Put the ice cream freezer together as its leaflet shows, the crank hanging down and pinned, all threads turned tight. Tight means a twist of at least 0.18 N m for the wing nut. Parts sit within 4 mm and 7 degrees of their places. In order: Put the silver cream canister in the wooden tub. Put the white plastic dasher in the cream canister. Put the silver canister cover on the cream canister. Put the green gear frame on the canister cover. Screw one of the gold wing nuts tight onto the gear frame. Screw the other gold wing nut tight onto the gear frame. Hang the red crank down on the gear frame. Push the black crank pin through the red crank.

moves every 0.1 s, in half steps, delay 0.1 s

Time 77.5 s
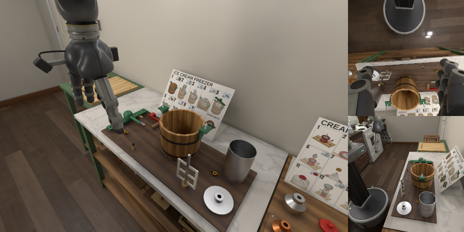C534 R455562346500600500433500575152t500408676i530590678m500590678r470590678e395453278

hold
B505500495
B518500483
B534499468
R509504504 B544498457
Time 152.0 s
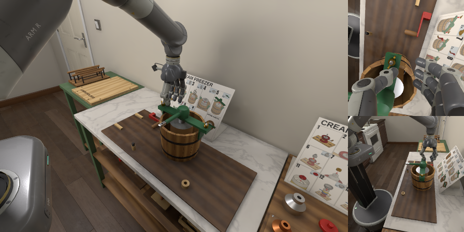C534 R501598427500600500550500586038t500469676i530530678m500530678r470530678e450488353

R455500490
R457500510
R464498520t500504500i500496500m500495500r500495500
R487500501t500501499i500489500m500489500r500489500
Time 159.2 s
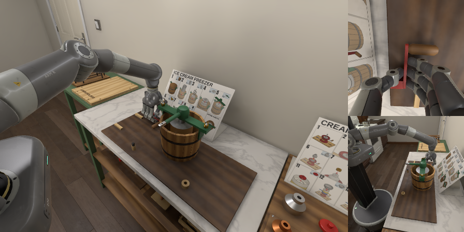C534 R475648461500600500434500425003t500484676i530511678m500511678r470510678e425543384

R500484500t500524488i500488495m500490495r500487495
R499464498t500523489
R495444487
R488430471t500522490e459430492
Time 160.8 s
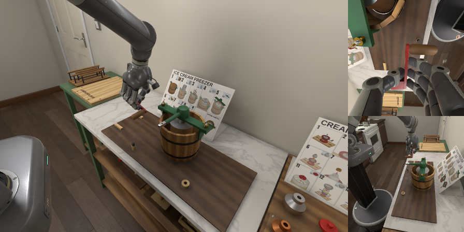C534 R462592407474594521435499424001t500486676i530511678m500511678r470510678e414471345

R510486402527496541500e579478461
R509492416526496537500
R509498424524498536500t500521490i500486494r500486494
R512500429524498536500
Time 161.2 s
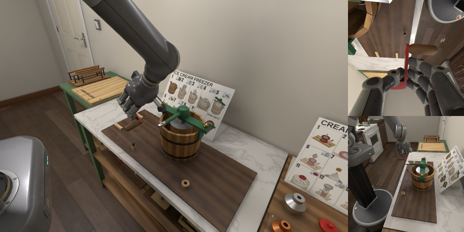C534 R463589390451579537437498422001t500486676i530511678m500511678r470510678e426468339

R516502432525498535500
R519504437523498534500
R518506439523498534500
R527510447525498535500
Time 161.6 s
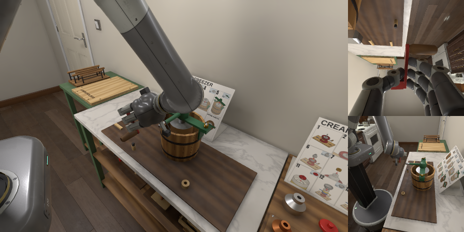C534 R466590374432553550439497421001t500486676i530511678m500511678r470510678e452475337

R535512457525498535500
R540516460525498535500
R545518465525498535500
R553522473526498537500
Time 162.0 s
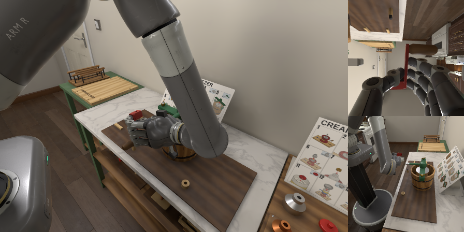C534 R474592365421524557441497419001t500486676i530511678m500511678r470510678e478491330

R553522484525500535500
R541518493517500524500
R521510497509500512500
R506504499
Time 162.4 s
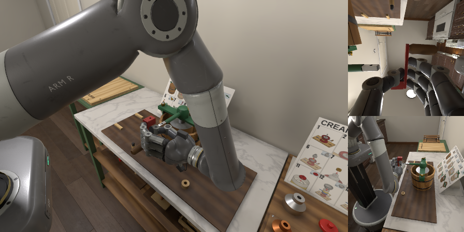C534 R483595363418501557443497418001t500486676i530511678m500511678r470510678e494505321

hold
Rt500520491r500485494
hold
R500506502
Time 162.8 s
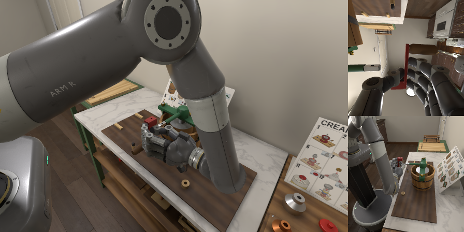C534 R483596363418500558442497418001t500486676i530511678m500511678r470510678e495507320

R503524505502502500500
R510540511504502499500
R516550518504502499500
R521546523502502499500
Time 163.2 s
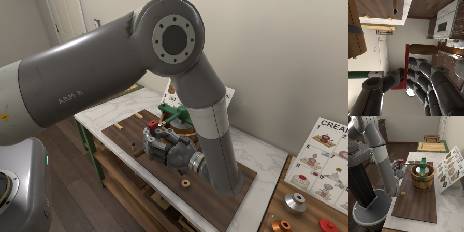C534 R486604365419499559441499419001t500486676i530511678m500511678r470510678e498516321

R521524525
R521506525
R521500525
R519500523
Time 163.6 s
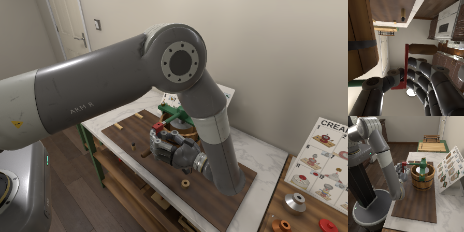C534 R490607370419499559441500419001t500486676i530510678m500511678r470510679e500520323

R513500515
R506500508i500486494m500490496r500484493
R503500505
hold
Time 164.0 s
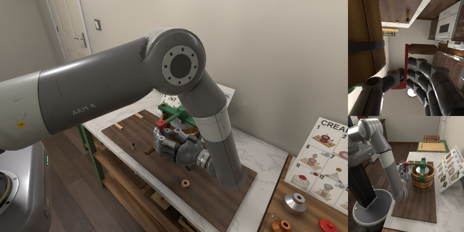C534 R492607373419499559441500419001t500486676i530510678m500511678r470510679e499522324

hold
R500500500500500500500t500517493i500488495m500492497r500486494
Rt500507497i500495498m500497499r500494498
Rt500499500i500501500m500501500r500501500
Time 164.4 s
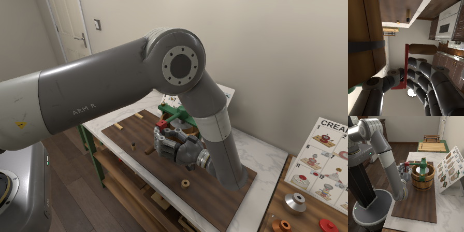C534 R492607373419499559441500419001t500486676i530510678m500511678r470510679e499522324

R502500499t500498500i500502500m500502500r500502500
R514500491t500497500i500503500m500503500r500503500
R527496482502498499500t500501500i500500499m500500499r500499500
R535480475511486490500t500498500i500503500m500503500r500502500
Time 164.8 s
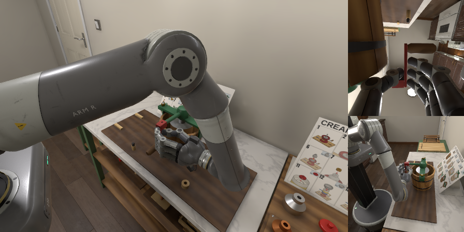C534 R495607371419499558442501419007t500483676i530513678m500513678r470513679e501523321

R536460478521472480500t500491499i500510500m500510500r500510499
R523442489528462469500t500492499
R508430502531456464500
R498428508530454458500i500503500
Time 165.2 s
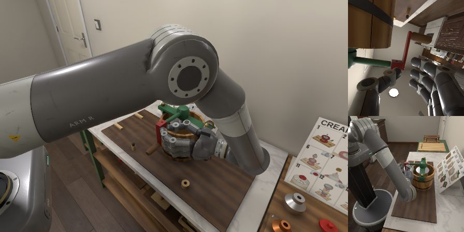C534 R500597368408507539463524410021t500477676i530521678m500521678r470521678e502521315

R496432509527456453500t500499500
R491438510524458450500
R482446514520460449500
R473456520517462446500
